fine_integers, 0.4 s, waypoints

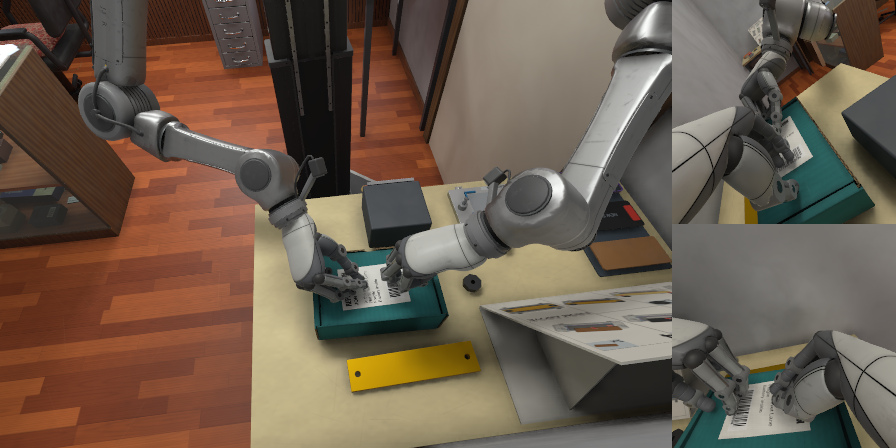R 593 -44 894, 28 69 -66, 93 -37 1, 0, tips 18 45 133, 26 55 136, 6 52 134, -11 45 65. L 603 47 895, 0 -7 -100, 11 99 -7, 24, tips 15 -30 134, 26 -70 135, 7 -71 135, -11 -43 72. Base. Camera 810 -116 1423, -54 10 -84, 22 98 -2
59331,-4448,89396,-20763,-14139,-9403,0,1770,4500,13327,2600,5509,13569,613,5206,13357,-1067,4478,6473,60287,4715,89521,-1718,-31347,1105,2387,1526,-3034,13383,2555,-7011,13545,703,-7071,13507,-1121,-4345,7154,0,0,0

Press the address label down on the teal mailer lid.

59213,-4611,89840,-20830,-14119,-9289,40,1866,4778,13240,2517,5231,13541,596,5257,13452,-1064,4476,6481,60792,7482,90015,-1762,-30661,5584,2441,1513,-3041,13386,2553,-7017,13543,700,-7077,13504,-1121,-4345,7165,-4,9,1
